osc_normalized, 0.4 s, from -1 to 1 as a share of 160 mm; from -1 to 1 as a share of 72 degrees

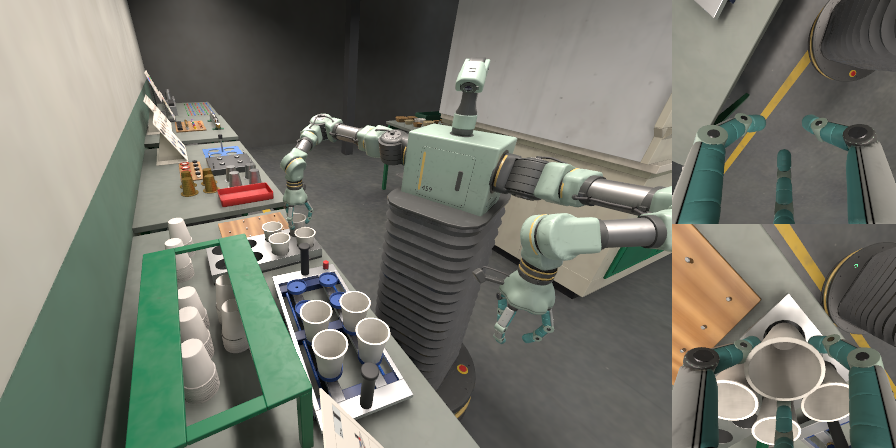R 271 -492 99, -1 0 -100, 7 100 0, 62, tips 0 -38 147, 34 20 146, -34 20 146. L 391 320 193, 0 0 -100, -72 -69 0, 48, tips 0 32 146, 27 -16 147, -28 -16 147. Base. Camera 992 335 708, -66 -57 -49, -66 75 2

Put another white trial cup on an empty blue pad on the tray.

[0.066, 0.132, 0.509, 0.000, 0.000, 0.000, 0.33, 0.000, 0.000, 0.000, 0.000, 0.000, 0.000, 0.000, 0.000, 0.000, 0.000, 0.000, 0.000, 0.000, 0.000, 0.000, 0.33, 0.000, 0.000, 0.000, 0.000, 0.000, 0.000, 0.000, 0.000, 0.000, 0.000, 0.000, 0.000]
